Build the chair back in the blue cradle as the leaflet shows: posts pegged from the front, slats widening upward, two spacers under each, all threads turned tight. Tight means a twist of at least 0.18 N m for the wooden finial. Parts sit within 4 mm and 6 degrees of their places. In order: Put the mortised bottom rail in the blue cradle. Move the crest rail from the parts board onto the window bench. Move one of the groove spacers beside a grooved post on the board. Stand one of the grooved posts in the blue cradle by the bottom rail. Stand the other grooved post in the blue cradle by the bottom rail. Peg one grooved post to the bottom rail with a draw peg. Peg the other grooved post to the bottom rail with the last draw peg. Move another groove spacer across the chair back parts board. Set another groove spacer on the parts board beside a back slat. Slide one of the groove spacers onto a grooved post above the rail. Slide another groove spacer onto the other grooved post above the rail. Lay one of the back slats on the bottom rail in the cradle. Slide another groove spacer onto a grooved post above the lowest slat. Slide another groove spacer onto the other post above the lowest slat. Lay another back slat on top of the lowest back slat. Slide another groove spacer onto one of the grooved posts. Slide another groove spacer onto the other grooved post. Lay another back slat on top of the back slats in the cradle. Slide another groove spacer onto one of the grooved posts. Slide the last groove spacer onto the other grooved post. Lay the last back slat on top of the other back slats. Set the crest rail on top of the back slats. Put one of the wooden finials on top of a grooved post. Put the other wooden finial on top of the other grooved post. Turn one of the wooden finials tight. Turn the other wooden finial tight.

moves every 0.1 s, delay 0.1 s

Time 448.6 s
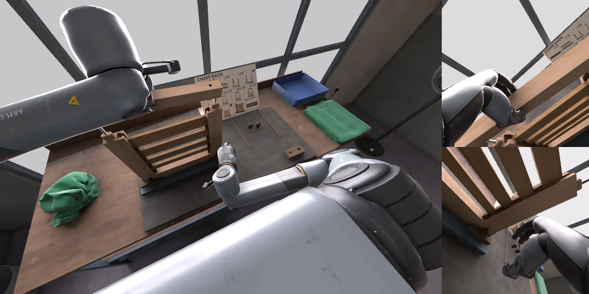C555 R509642332531587538476469592057t517510624i527584625m506584625r487541566e589596298 L450567338489598514537517409032t517479624i526430625m506430625r485430621e389547262 E476555

Re500501500 Le502502502
L500500499501500499500
hold
L500497500
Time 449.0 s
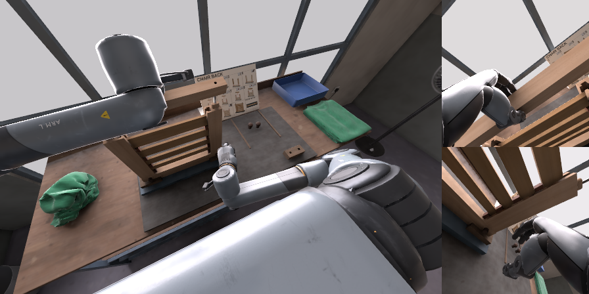C555 R509642332531587538476469592057t517510624i527584625m506584625r487541566e589596298 L453570342491598519541521411032t517479624i526430625m506430624r485430621e391549264 E476555

hold
hold
L500502498501502500500
L499505498501503500500
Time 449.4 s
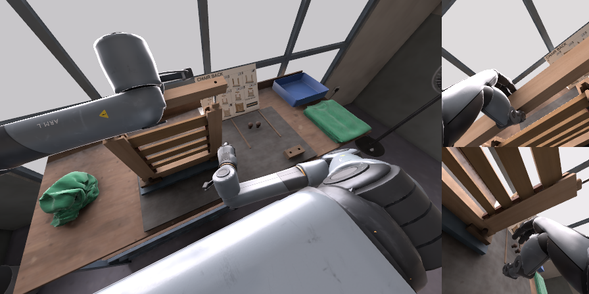C555 R509642333531587538476468592057t517510624i527584625m506584625r487541566e589596298 L453570342491598519541521411032t517479624i526430625m506430624r485430621e391549264 E476555

L499509499
L499511500
L499511502
L499508504
